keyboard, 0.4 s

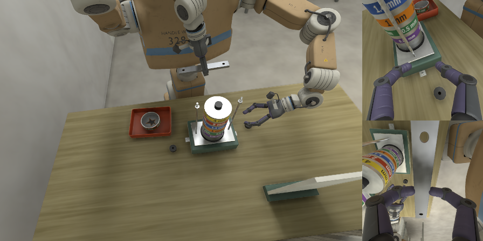R 63 457 492, 22 98 3, -12 0 99, 23, tips 0 -21 129, 0 18 130. L 257 649 377, -80 59 1, 15 19 97, 45, tips 0 33 146, 0 -29 146. Base. Camera 774, -5 87 50, 100 6 0

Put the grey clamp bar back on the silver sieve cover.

R> d20 r20 s67 x15 L> d12 f16 w5 k3 e6 l14 z2
